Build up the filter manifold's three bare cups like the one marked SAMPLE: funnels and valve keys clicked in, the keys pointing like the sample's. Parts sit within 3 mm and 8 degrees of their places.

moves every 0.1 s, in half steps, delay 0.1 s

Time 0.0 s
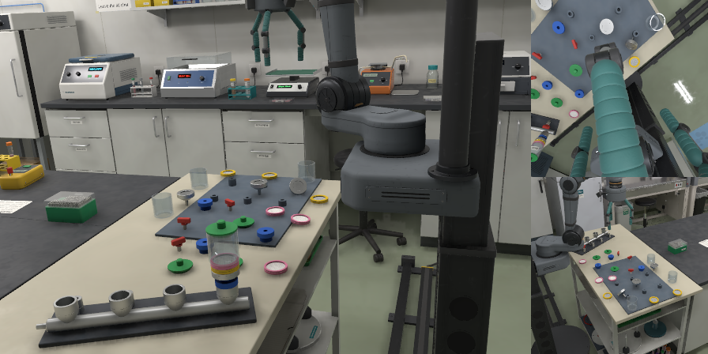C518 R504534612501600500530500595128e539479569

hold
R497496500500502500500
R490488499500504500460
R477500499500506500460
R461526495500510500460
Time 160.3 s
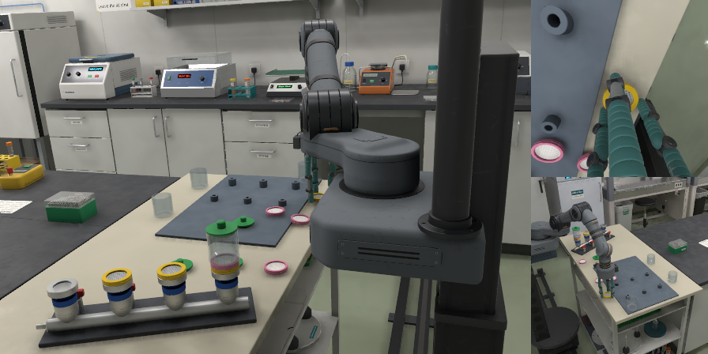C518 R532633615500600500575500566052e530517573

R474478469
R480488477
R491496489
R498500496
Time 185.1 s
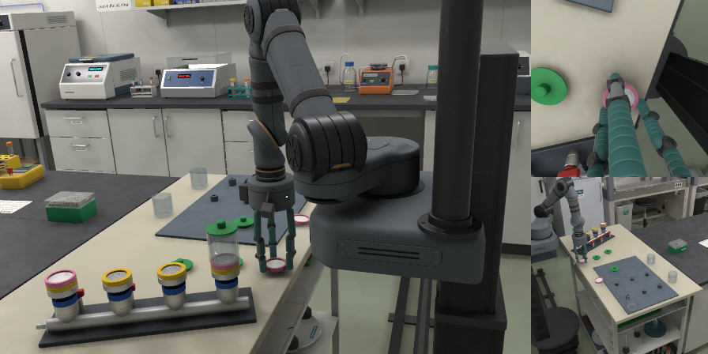C518 R497631511500600500580500560052e503499495

R495454496
R495470496
R497486497
hold
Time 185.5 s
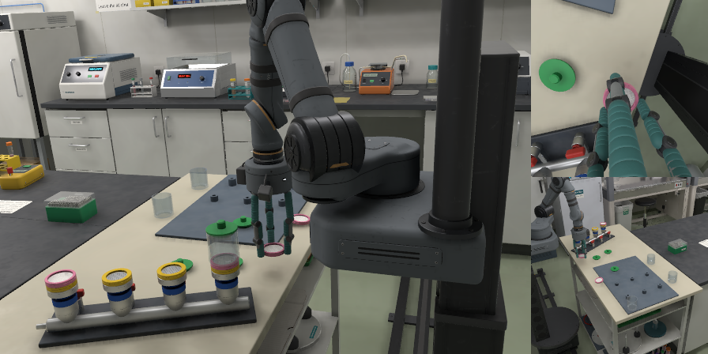C518 R496623511500600500580500560052e504494489

hold
R500486500
R497466500
R491440495
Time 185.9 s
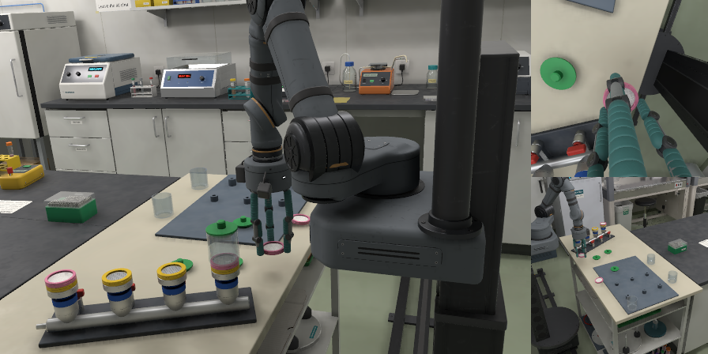C518 R496621511500600500580500560052e504493489

R481420486
R458416472
R438426459
R421442447
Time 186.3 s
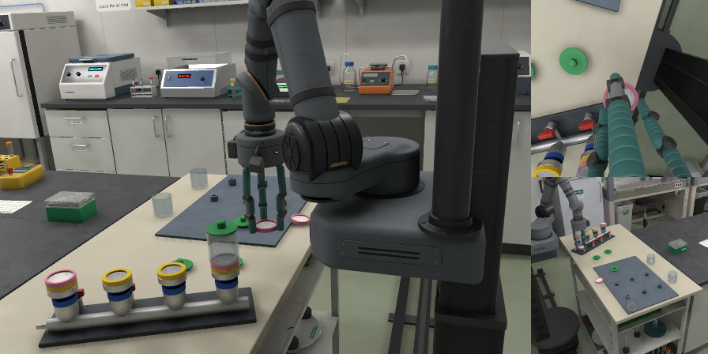C518 R492606508500600501580500560052e507485475

R414456441
R411466438
R406472437
R406478437
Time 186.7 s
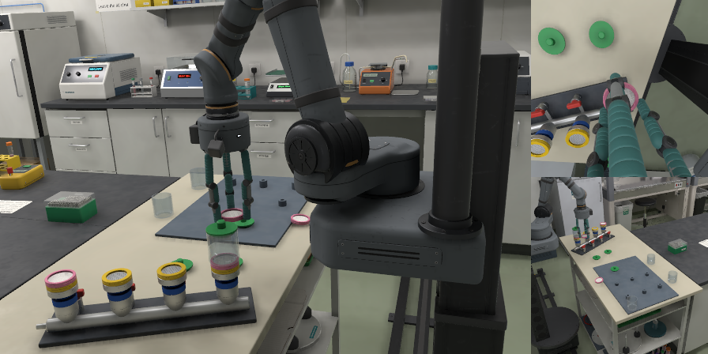C518 R472594495501600501580498560052e503483462

R406482437497500503500
R405486435
R405488435
R405492435
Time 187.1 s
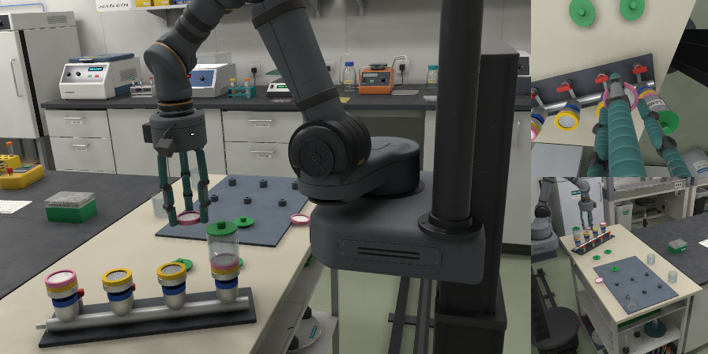C518 R454591483501600501580499560052e497485459

R405498435e445530481
R409506439
R418516445
R438532459
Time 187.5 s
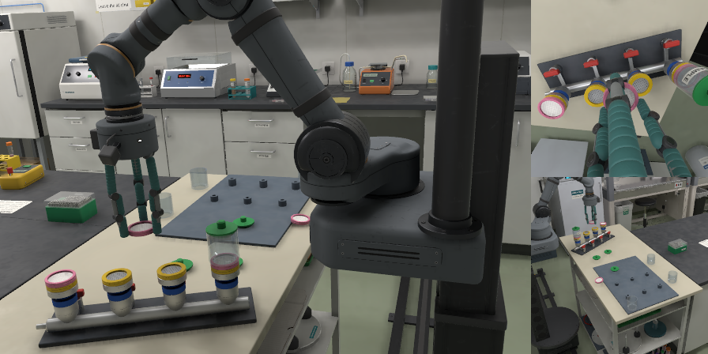C518 R434590470501600501580499560052e485491456

R457546470
R476546485
R491542492
R498532499
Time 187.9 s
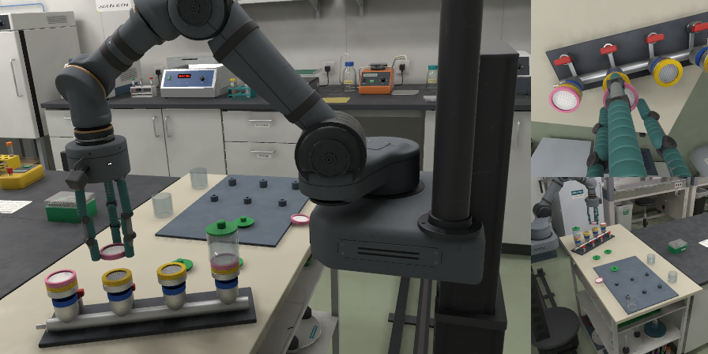C518 R424598464501600501580499560052e476497454

R500520500
hold
hold
hold
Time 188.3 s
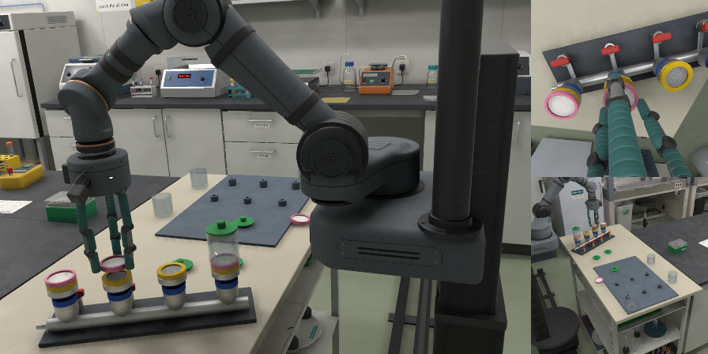C518 R424603464500600500580500560052e474499454

R500508500
R500516500
R499520502
R500518503
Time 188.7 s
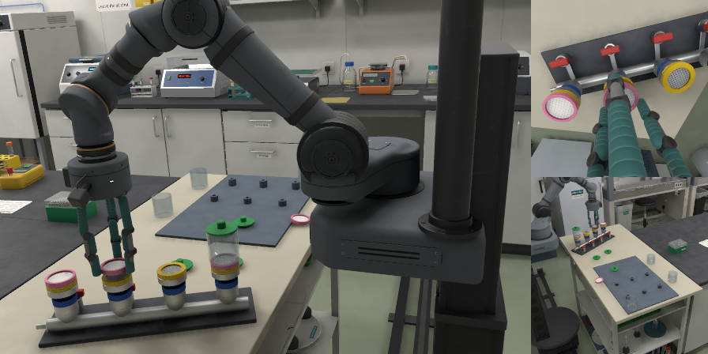C518 R424605464500600500580500560052e474499454

R502514501
R500510500
hold
hold
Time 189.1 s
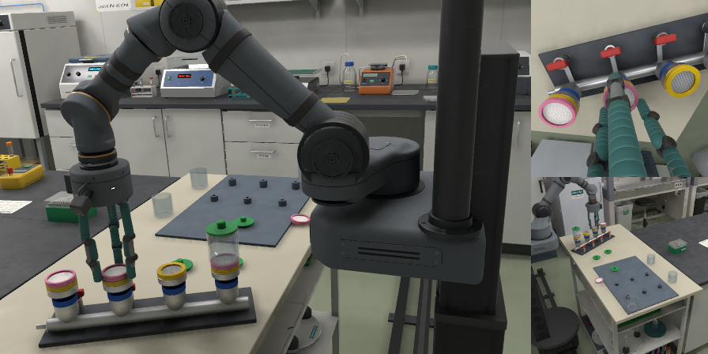C518 R424607464500600500580500560052e473501454

hold
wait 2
R500500497500500500514
hold
hold
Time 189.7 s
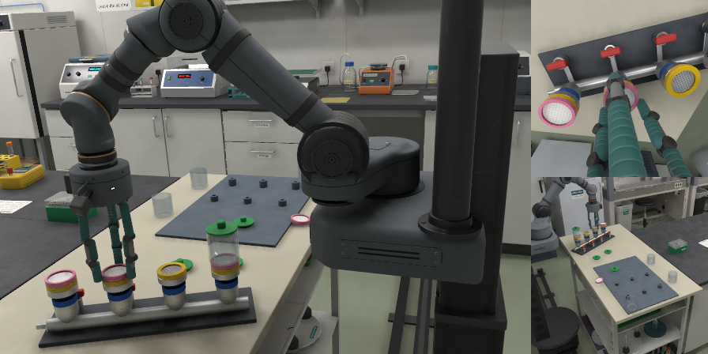C518 R424607464500600500580500560054e472501454

hold
hold
hold
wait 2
R500488500
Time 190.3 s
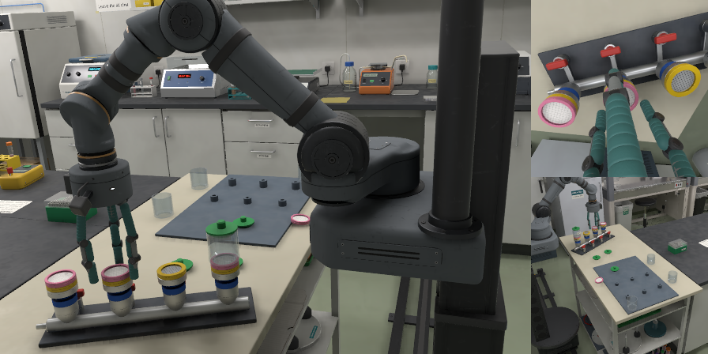C518 R424607464500600500580500560066e473501454

R503474503
R512466516500502500500
R526468534500506500500
R543480557500508503500
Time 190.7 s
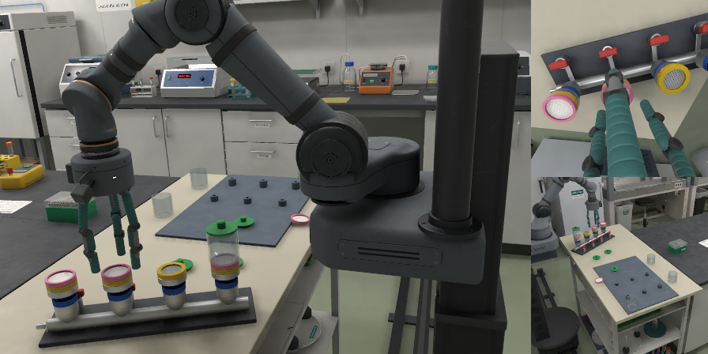C518 R426602466500600500581500559066e475498454

R559494575500510503500
R567504585500512500500
R567510585500512500500
R565514584502512501500e532494536
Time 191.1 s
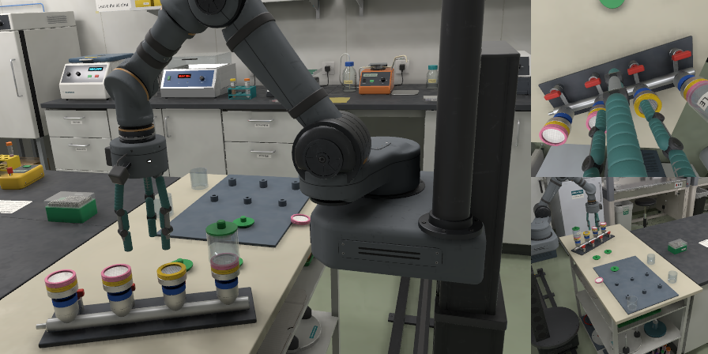C518 R439601482498600500585502553066e483493461

R568514583502512501500
R568514581503510500500
R565516584503510500500
R565518586500512500500
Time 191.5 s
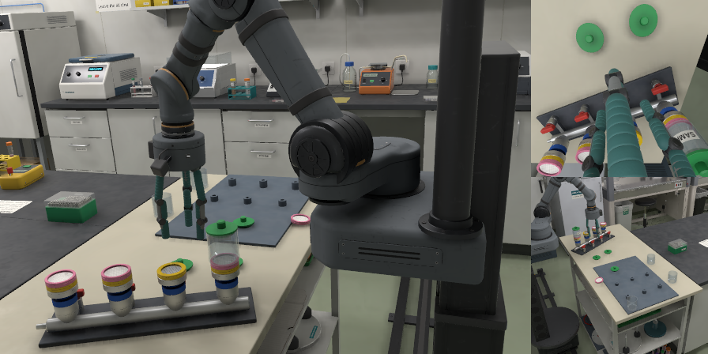C518 R453604499496600501589503546066e490491470

R567518585500512500500
R568518586502512501500
R566518582502512501500
R565520584502512501500
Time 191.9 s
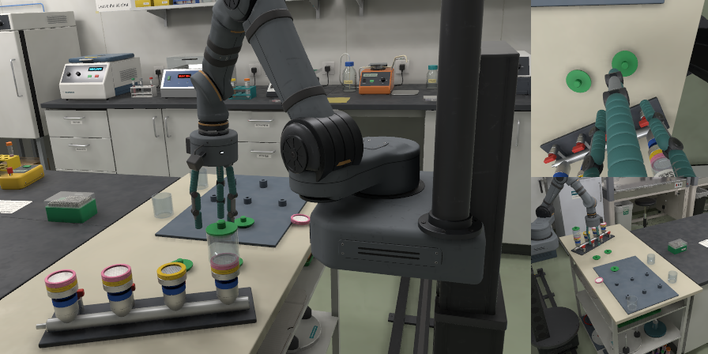C518 R468608517494600501593505537066e494491481

R567520585502510501500e525516556
R567520585502512501500
R568518583502512501500
R567520585502512501500
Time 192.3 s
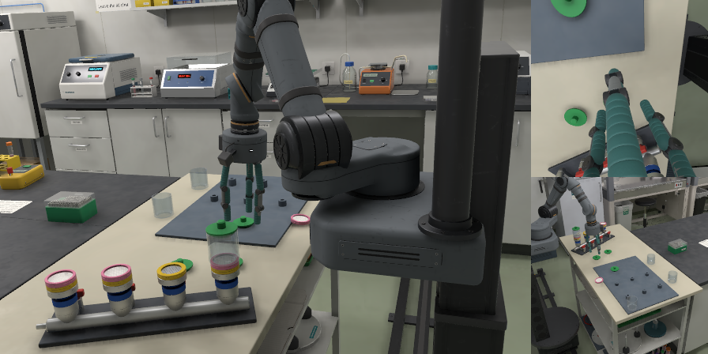C518 R483613535493600501595506529066e500494495

R567522585502512501500
R566522582502512501500
R568520583502512501500
R566522582502510501500
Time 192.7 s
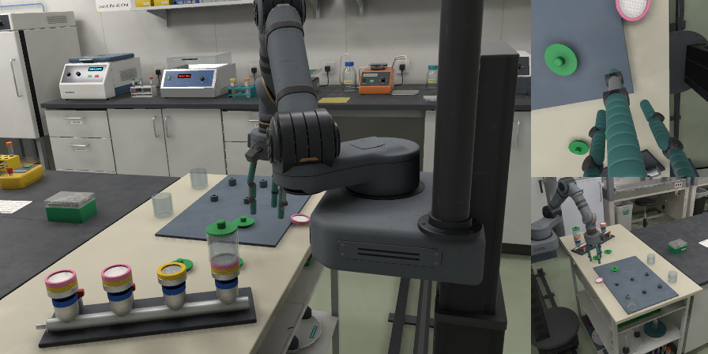C518 R497617553492600502597508521066e506499509

R564524582502510501500
R562526578502512501500
R557526571502510501500e533542553
R545528555502508501500e527538542
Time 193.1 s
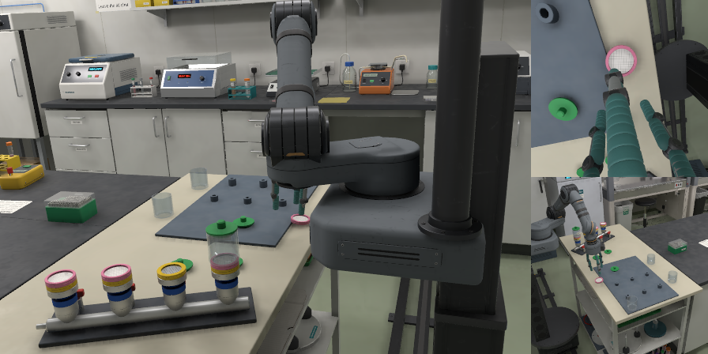C518 R511623570491600502599509513066e513506525

R532530539502506501500
R516526522502504501500
R503518508
R499510502503502500500
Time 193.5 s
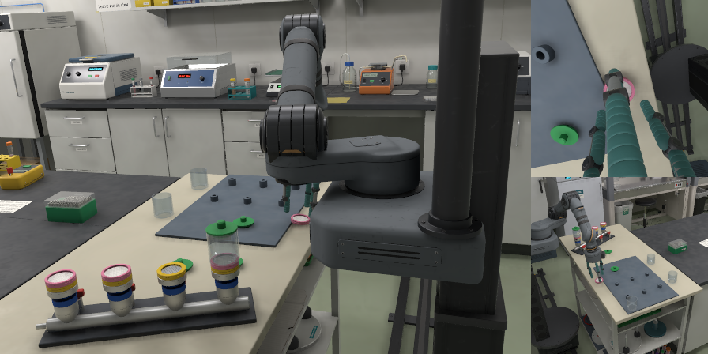C518 R517629577489599502599510509066e518514533

hold
hold
hold
R497512500
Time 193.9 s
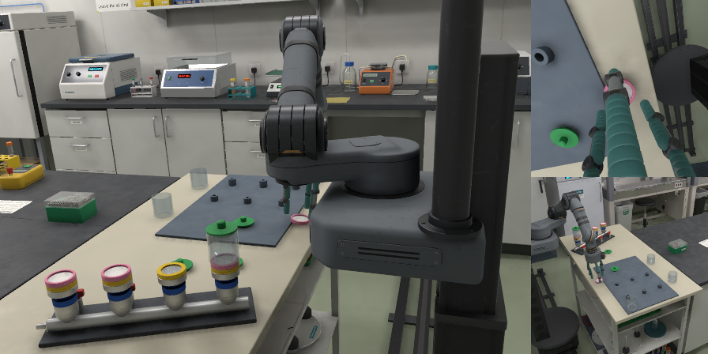C518 R517629577489599503599510509066e518514533

R496524499501500498500
R496524499
R497518500
R499510502
